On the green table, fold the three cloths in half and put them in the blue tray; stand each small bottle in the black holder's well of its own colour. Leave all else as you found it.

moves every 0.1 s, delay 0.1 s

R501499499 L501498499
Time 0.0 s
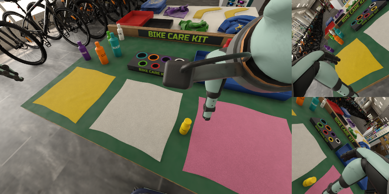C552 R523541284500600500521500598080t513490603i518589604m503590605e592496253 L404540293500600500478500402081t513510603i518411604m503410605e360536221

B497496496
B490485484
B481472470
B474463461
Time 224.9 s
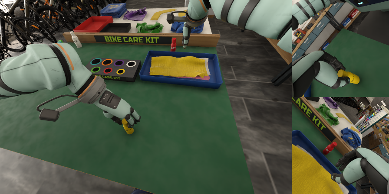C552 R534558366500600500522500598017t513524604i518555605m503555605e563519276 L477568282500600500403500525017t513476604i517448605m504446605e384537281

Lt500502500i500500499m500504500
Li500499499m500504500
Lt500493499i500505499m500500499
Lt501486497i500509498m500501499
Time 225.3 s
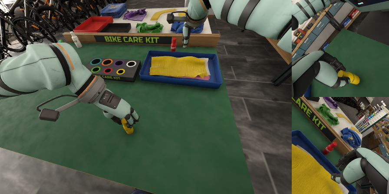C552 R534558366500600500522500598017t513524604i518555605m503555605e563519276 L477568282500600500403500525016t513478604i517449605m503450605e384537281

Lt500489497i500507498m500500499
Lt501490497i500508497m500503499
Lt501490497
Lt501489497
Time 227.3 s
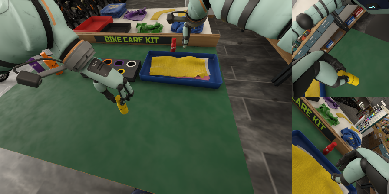C552 R534559366500600500522500598017t513524604i518555605m503555605e563519276 L474554294500600500402500519011t513474604i518452606m503449605e386531282

L492499538501493501500
L492498539501494501500
L492498539501494500500
L492499538501493500500
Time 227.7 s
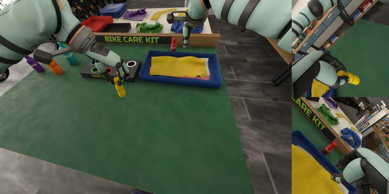C552 R534558366500600500522500598017t513524604i518555605m503555605e563519276 L470553312500600499400500510011t513474604i518453605m503449605e387533283

L492498538501493501500
L492498538501493501500
L492498538501493500500
L492498539501493500500
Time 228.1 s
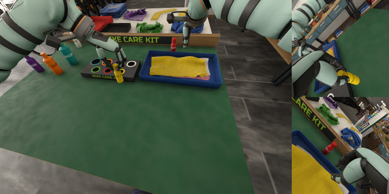C552 R534558366500600500522500598017t513524604i518555605m503555605e564519276 L466553329500600499400500499011t513474604i518452605m503449605e391534287

L492498539501493501500
L493500538501493501500
L493501534502494500500
L496506521
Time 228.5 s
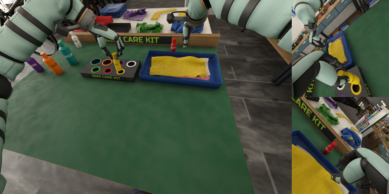C552 R534558366500600500522500598017t513524604i518555605m503555605e564519276 L463553346500600499401500490011t513474604i518452605m503449605e398535292

L499510508e505504504
L500508502501499501500
L500504499
L501501498
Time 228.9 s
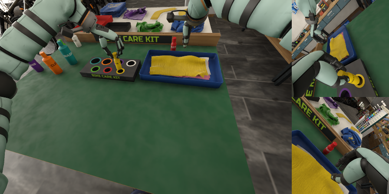C553 R534558365500600500522500598017t513524604i518555605m503555605e564519275 L462557350499600500401499487011t513474604i518452605m503449605e399535293

hold
hold
L501500498500500499500t503484495
L502501497
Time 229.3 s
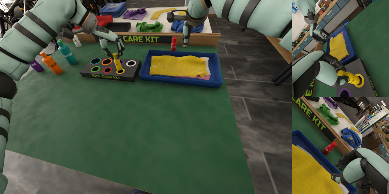C553 R534558365500600500522500598017t513524604i518555605m503555605e564519275 L462558350499600500401499487011t513474604i518452605m503449605e399536293

L502501497500500499500
L501502498
L500502499
L501502499
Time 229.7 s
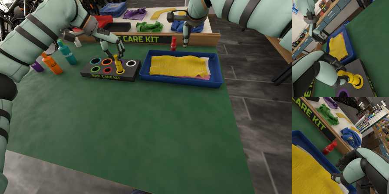C553 R534558365500600500522500598017t513524604i518555605m503555605e564519275 L462559350501600500401501487011t513474604i518452605m503449605e399537292

L501503498
L501504498
L500504499
L500505499
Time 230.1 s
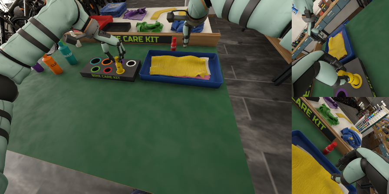C553 R534558365500600500522500598017t513524604i518555605m503555605e564519275 L462561350501600500401501487011t513474604i518452605m503449605e398538292

L501505499
L501504498
L501504498
L501503498
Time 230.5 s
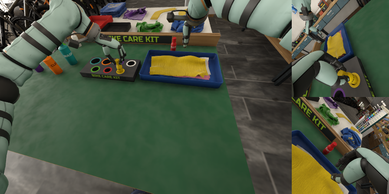C553 R534558365500600500522500598017t513524604i518555605m503555605e564519275 L462564350501600500401501487011t513474604i518452605m503449605e398539292

L501502499
L500501499
hold
hold
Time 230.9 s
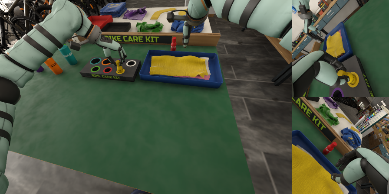C553 R534558365500600500522500598017t513524604i518555605m503555605e564519275 L462566350501600500401501487011t513474604i518452605m503449605e398540292

hold
L501499499t502492498i499506498m500503499
Lt500501500i500501500m500501500
Li500499500m500499500
Lt500501500i500498500m500498500
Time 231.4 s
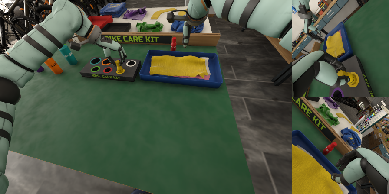C553 R534558365500600500522500598017t513524604i518555605m503555605e564519276 L462566350501600500401501487013t513476605i518452605m503449605e398540292

Lt500501500i500498500m500497500
Lt500502500i500497500m500497500
Lt500508500i500489500m500492500
Li500489500m500491500
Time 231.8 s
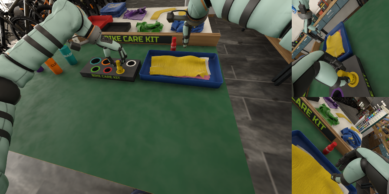C553 R534558365500600500522500598017t513524604i518555605m503555605e564519275 L462566350501600500401501487018t513477605i518449605m503446605e398540292

Li500491500
Lt499502500
hold
hold
L501497498
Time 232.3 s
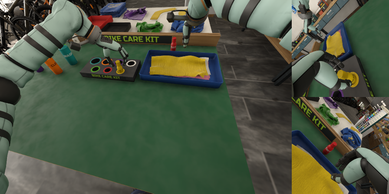C553 R534558365500600500522500598017t513524604i518555605m503555605e564519275 L462566350501600500401501487034t513484605i518438605m503438605e398540292

L501495498
L500492498i500499500m500499500
L500488499
L500484499t500501500i500499500m500499500
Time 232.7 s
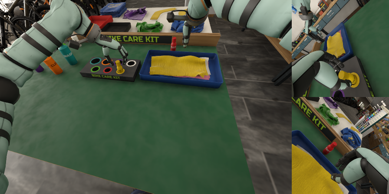C553 R534558365500600500522500598017t513524604i518555605m503555605e564519275 L462564350501600500401501487034t512484605i518437605m503437605e398540292

L500481498m500499500
L499479497500497500500t500502500i500498500m500498500
L496480495500492500500m500499500
L494481493500488500500t500502500m500499500
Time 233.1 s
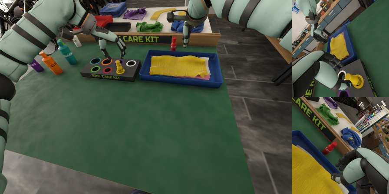C553 R534558365500600500522500598017t513524604i518555605m503555605e564519275 L461556349501600500401501484037t512485605i518436605m503435605e398536292

L493483493500486500500m500499500
L492483493500485500500t500502500i500499500m500498500
L492482493500486500500
L493482492500486501500i500498500
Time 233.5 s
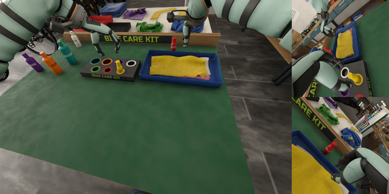C553 R534558365500600500522500598017t513524604i518555605m503555605e564519275 L458549347501600500407501463040t512487605i518435605m503434605e393532288

L493483492500486501500
L493484493500487500500t500501500m500499500
L494486494500489500500
L496489496500492500500
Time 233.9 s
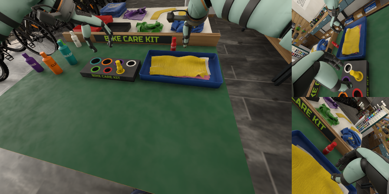C553 R534558365500600500522500598017t513524604i518555605m503555605e564519275 L454543344500600500417500445042t512488605i518433605m503433605e389527283

L498492497500495500500
L499495497500497500500
hold
hold
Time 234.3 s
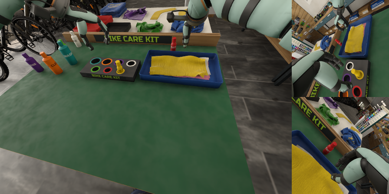C553 R534558365500600500522500598017t513524604i518555605m503555605e564519275 L453540343500600500421500439043t512488605i518433605m503433605e387525282

hold
R502498497
R505498497500501500500 B500501502
R509498496 B501502504
R512498494500501500500 B501504507
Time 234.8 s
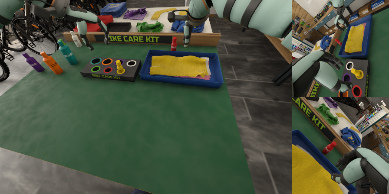C553 R535558365500600500522500597017t513524604i518555605m503555605e564519275 L453540343500600500421500439043t512488605i518433605m503433605e387525282

R516499493500502500500 B501505509
R520498492500503500500 B501506511
R523498490500502500500 B501507512
R526499489500503500500 B501508514
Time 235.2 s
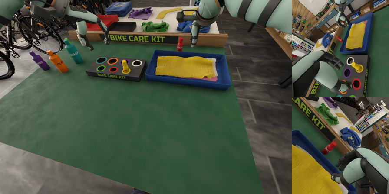C553 R542558362500600500525500597017t513524604i518555605m503555605e572518273 L453541343500600500421500439043t512488605i518433605m503433605e388525282

R529498488500503500500 B502508516
R532498487500503500500 B502509518
R535499485500504500500 B502510519
R536499483500505500500 B502511520
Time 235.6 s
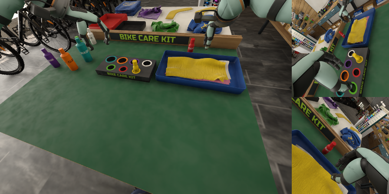C553 R555558358500600500530499595017t513524604i518555605m503555605e583516268 L453541343500600500421500439043t512488605i518433605m503433605e388525282

R537498482499504500500 B502512522
R538498482499504500500 B502512523
R538498481500505500500 B503512523
R540498479500505500500 B503513523
